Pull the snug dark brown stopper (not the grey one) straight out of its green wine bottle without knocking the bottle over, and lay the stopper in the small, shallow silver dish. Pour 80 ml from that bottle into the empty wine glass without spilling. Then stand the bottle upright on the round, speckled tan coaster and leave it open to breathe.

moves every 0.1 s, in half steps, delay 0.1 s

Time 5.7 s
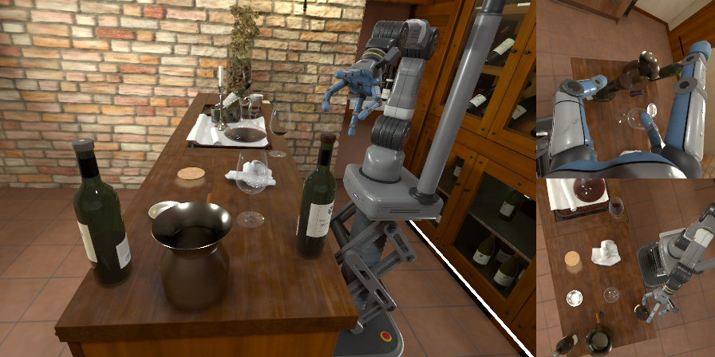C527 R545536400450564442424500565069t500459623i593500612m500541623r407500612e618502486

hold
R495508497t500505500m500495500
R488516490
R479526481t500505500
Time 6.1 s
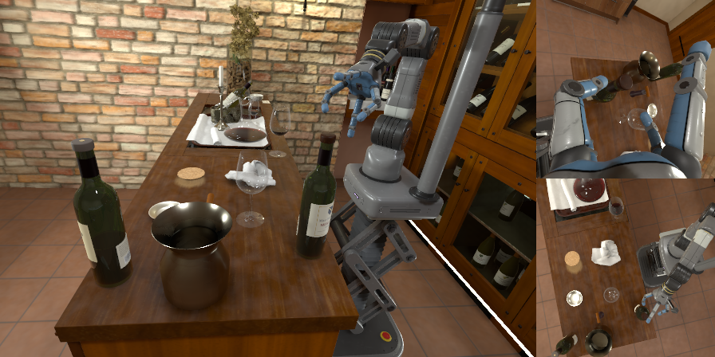C527 R544537399450564442424500565065t500461623i593500612m500539623r407500612e617501485

R474532474t500504500m500496500
R474532474t500509498i503500498m500487497r497500498
R476530477t500502500i504500497m500497500r496500497
R483522482t500510498i502500498m500487497r498500498
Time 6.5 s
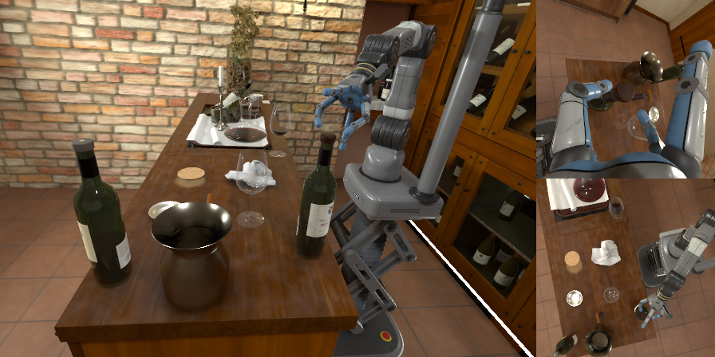C527 R539544394450565442424500565049t500469622i594500611m500530622r406500611e612501479

R488516488t500497501i502500498m500504502r498500498
R493508495
R498500500i503500497r497500497
hold
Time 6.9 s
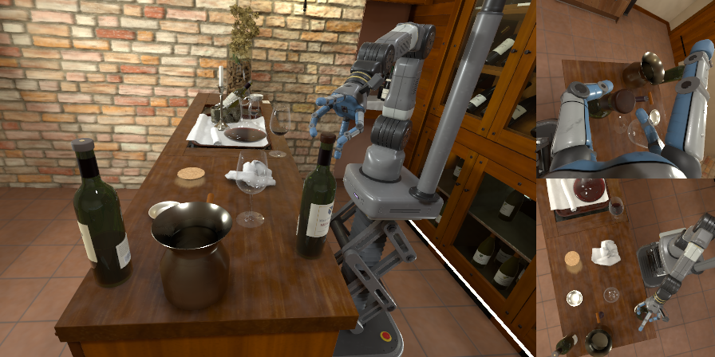C527 R536548391450564442424500565051t500467623i594500610m500532623r406500611e609501475

hold
R504498501t500506500i502500498m500493500r498500498
R504498501t500512500m500487500
Rt500512500m500487500
R503496504t500510500
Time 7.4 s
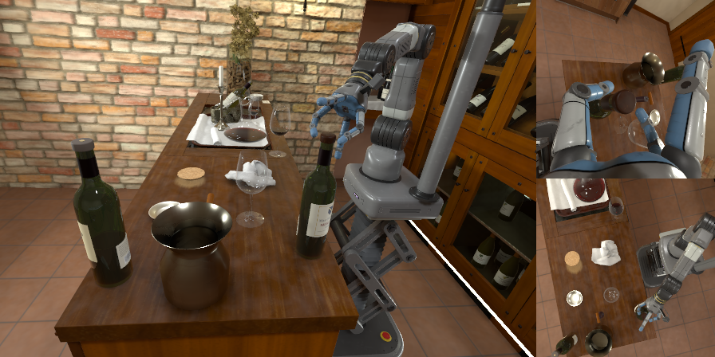C527 R537548391450564442424500565043t500472623i594500611m500528624r406500611e609501475

Rt500510496i501500499m500485494r498500498
Rt500521488i499500500m500470481r501500500
R501498504t500530478i497500502m500459465r503500502
Rt500528480i496500503m500460467r504500503
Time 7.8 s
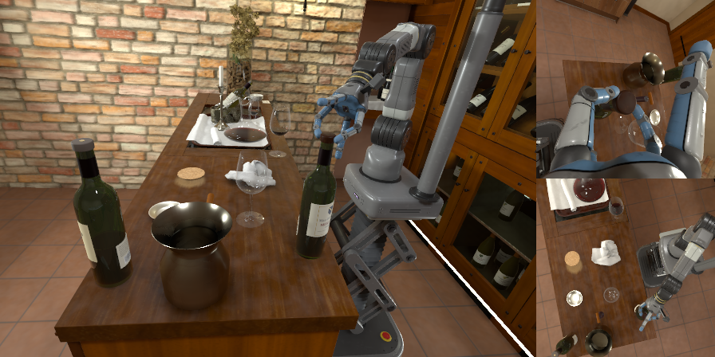C527 R537548391450564442424500565027t500480623i592500612m500520623r408500612e609501476

Rt500530478i496500503m500459464r503500503
Rt500530478m500458462r502500501
Ri499500501r501500501
Rr503500502
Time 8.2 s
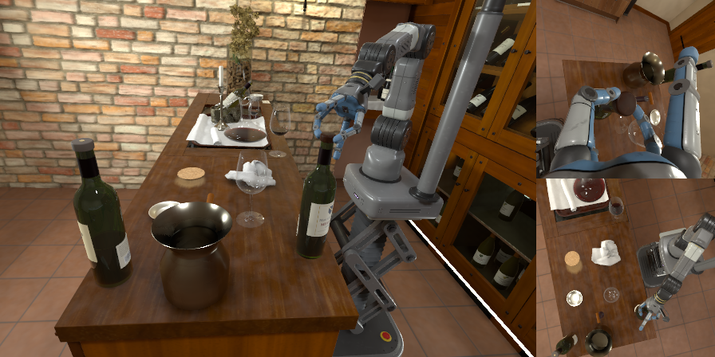C527 R537548391450564442424500565025t500481622i585500617m500520622r414500617e609501476

Rr504500502
Rr502500501
Rr502500501
Rr503500502
R503494504
hold
Rr500500499
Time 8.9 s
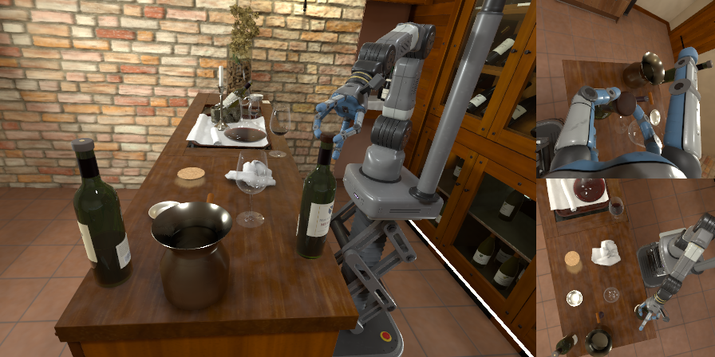C527 R537548391450565442424500565025t500481622i585500618m500520622r419500620e609501476

R503494504
Rr501500500
Rr504500502
R501492506498500500500
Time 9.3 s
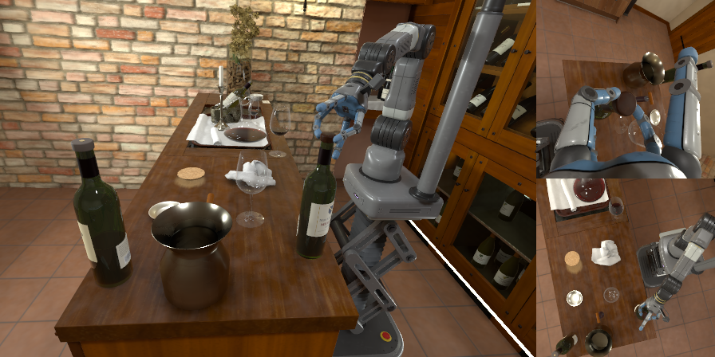C527 R537548391450565442424500565025t500481622i585500618m500520622r421500620e609501476

R499488508498500498500
R494486511495500495500
R488486516493500493500
R485490520491500491500
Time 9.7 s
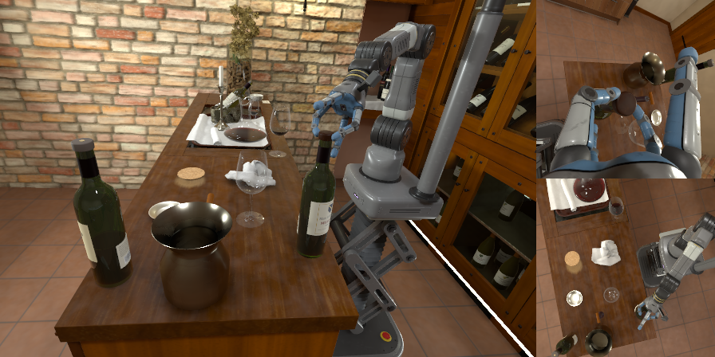C527 R535547392452565441424503565025t500481622i585500618m500520622r424500622e609501476

R485488522490500489500
R487488520490500489500
R488492516491500491500
R494498511
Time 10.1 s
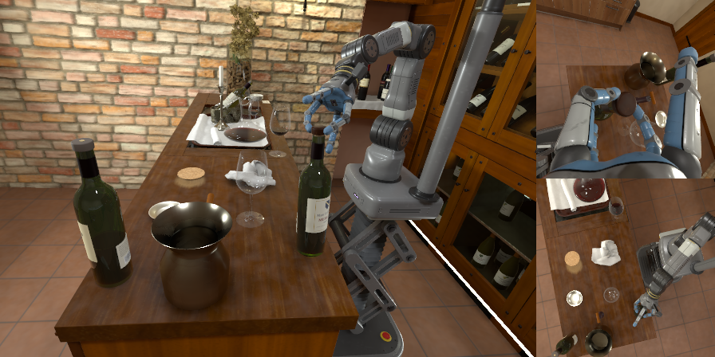C527 R532545395457564436425513564025t500481622i585500618m500519622r424500622e609501476

R497502507497500496500
hold
R501500504500500500500
R506500499503500504500
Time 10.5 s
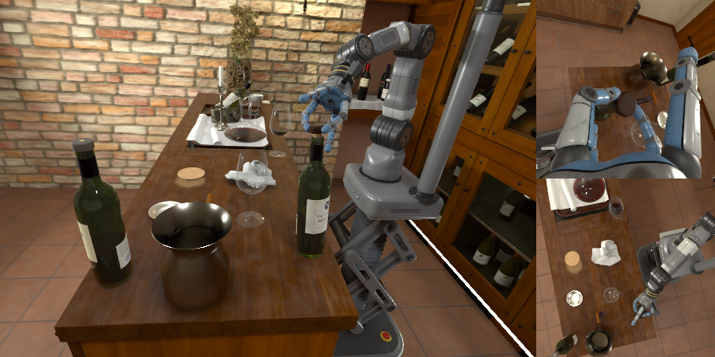C527 R531546396458563435425516564025t500481622i585500618m500519622r424500622e608501476

R513500494507500507500
R520500487510500511500
R524500484510500513500
R522504485510500513500
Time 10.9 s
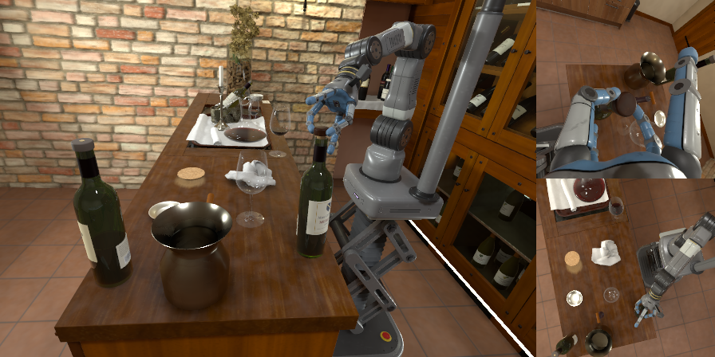C527 R534546394454564438424508565025t500481622i585500618m500519622r424500622e609501476

R518504487507500509500
R511502492505500505500
hold
hold
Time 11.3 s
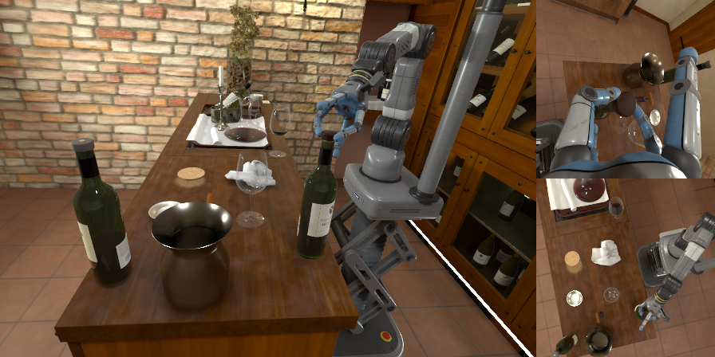C527 R537547391450564442424500565025t500481622i585500618m500519622r424500622e609501476

hold
R503498504
Rt500525483i499500500m500461469
Rt500518490i498500501m500469481r501500500
